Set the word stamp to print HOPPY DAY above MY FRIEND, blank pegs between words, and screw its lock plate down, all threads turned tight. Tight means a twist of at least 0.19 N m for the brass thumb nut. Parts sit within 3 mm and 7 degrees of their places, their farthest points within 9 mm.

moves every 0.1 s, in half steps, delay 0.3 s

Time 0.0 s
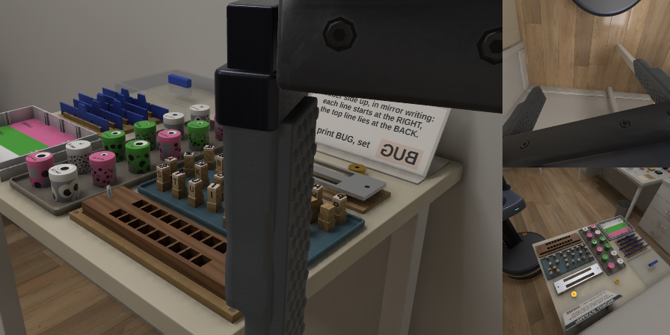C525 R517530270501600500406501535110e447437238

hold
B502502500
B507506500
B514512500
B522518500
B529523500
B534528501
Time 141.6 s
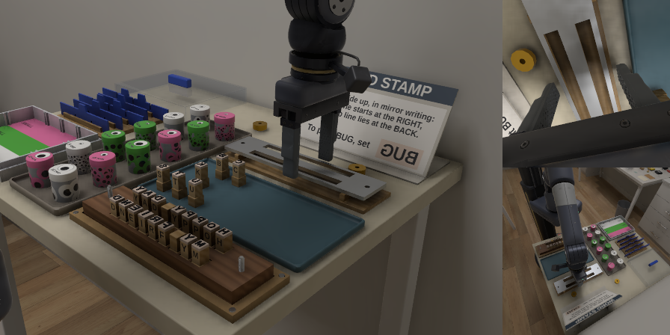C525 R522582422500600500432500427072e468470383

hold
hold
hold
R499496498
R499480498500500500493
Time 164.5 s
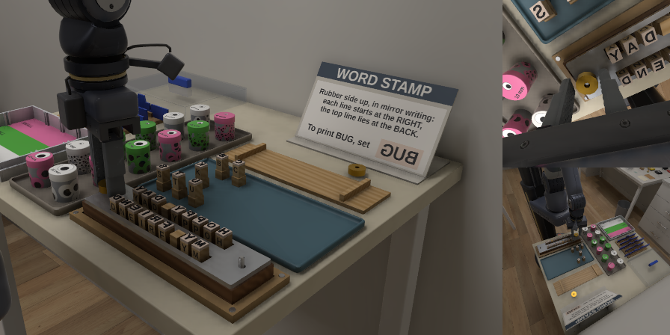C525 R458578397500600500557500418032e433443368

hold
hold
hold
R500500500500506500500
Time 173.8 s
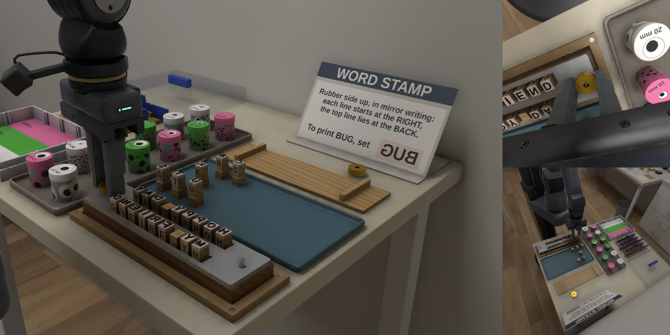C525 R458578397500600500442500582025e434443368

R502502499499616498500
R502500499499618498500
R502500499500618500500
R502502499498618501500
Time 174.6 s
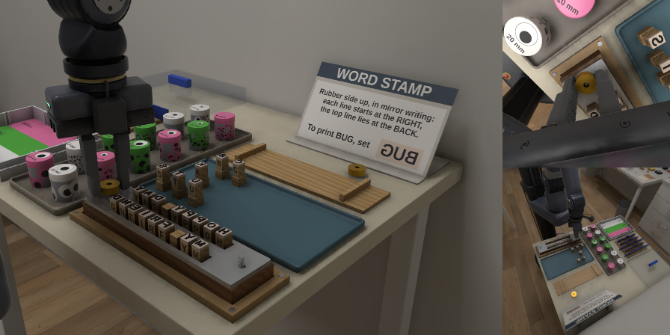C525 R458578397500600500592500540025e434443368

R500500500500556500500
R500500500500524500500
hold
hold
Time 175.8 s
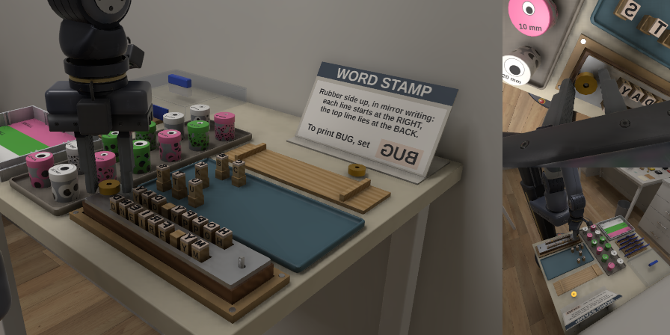C525 R458578397500600500599500515032e434444368

R500500500500382500500
R499498498500386500500
R499498498501384502500
R500500500501382502500
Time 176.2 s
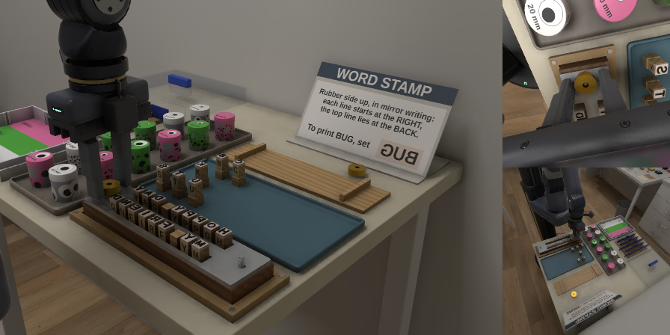C525 R458578397500600500551500586032e434444368

R502500499500382500500
R502500499500386500500
R500500500500384500500
R500500500500384500500
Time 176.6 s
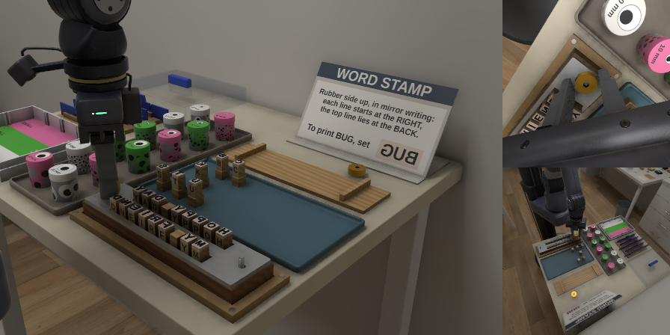C525 R458578397500600500466500594032e434444368

R499498498501386502500
R499498498501384502500
R500500500502384499500
R500500500502382499500
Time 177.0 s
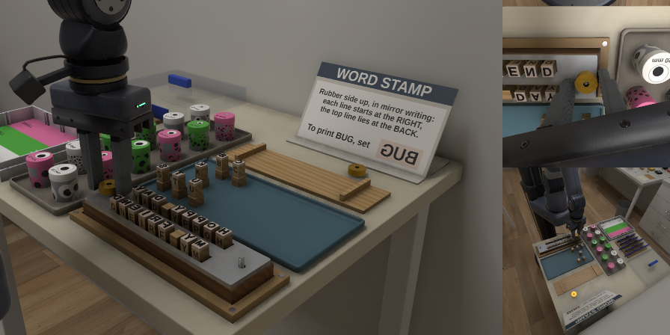C525 R458578397500600500406500534032e434444368

R499500498500386500500
R501500497500384500500
R500500500500382500500
R500498500501386502500
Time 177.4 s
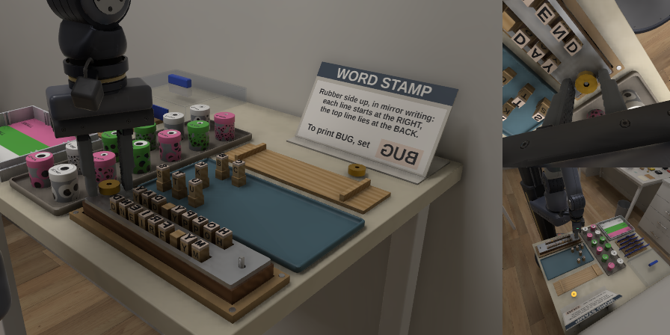C525 R458578397500600500415500448032e434443368

R500498500501386502500
R502500499502386499500
R499500498502406499500
R499500498500430500500
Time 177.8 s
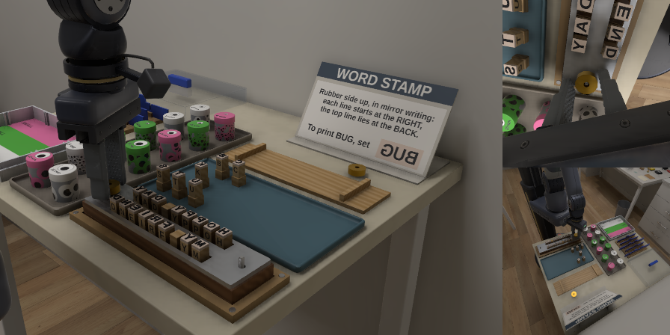C525 R458578397500600500485500401032e434444368

R500500500500460500500
hold
hold
R501498497500502500481
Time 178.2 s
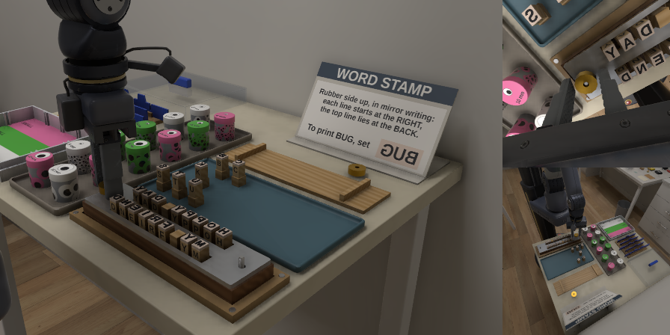C525 R458578396500600500554500416032e434443368

hold
R500500500
hold
R500500500500504500500
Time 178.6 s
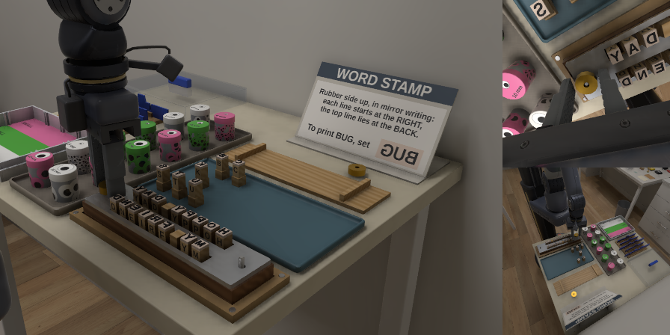C525 R458578397500600500558500419031e434443368

R500500500500526500500
R500500500500554500500
R500500500500584500500
R500500500500606500500
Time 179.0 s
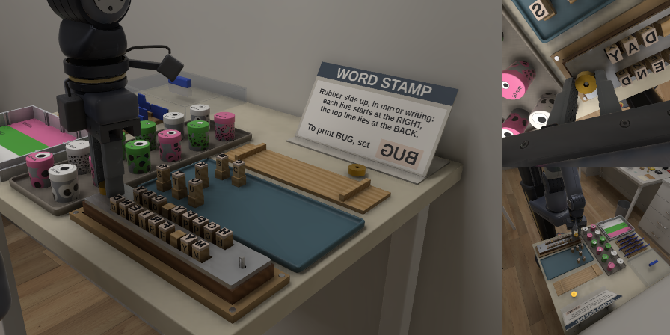C525 R458578396500600500557500418025e434443368

R500500500500614500500
R500500500498616501500
R500500500498614501500
R500500500498616501500
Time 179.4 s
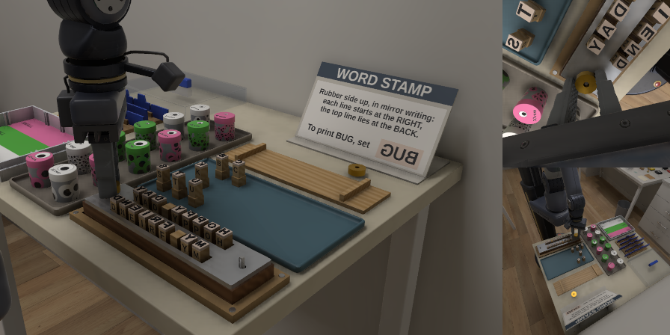C525 R458578396500600500501500400025e434443368

R500500500499616498500
R500502500499616498500
R500500500498616501500
R500500500500618500500
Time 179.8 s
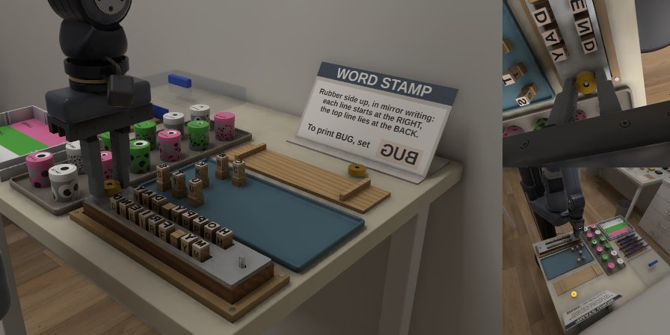C525 R458578396500600500424500435025e434443368

R500500500500618500500
R500500500500614500500
R500500500500616500500
R500500500500618500500
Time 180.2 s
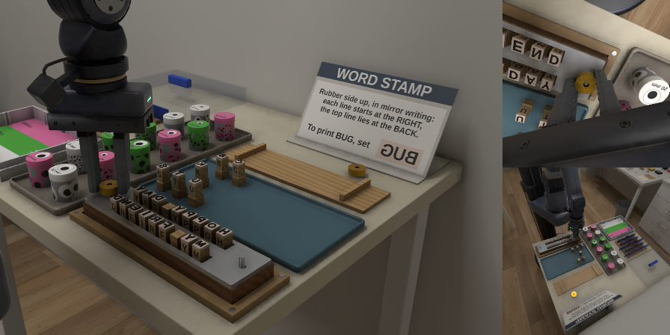C525 R458578396500600500402500519025e434443368

R500500500500616500500
R500500500500616500500
R500500500498618501500
R500500500498618501500
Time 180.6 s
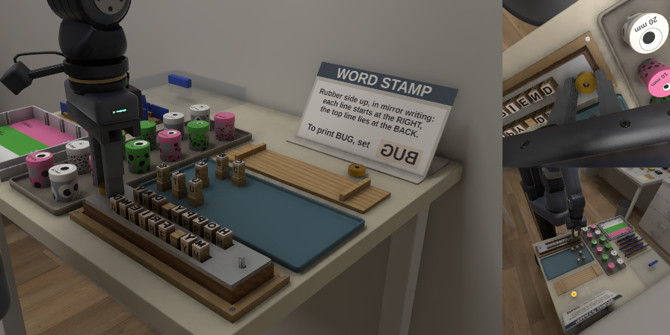C525 R458578396500600500452500588025e434443368

R500502500499616498500
R500502500499616498500
R500500500498614501500
R500502500500616500500
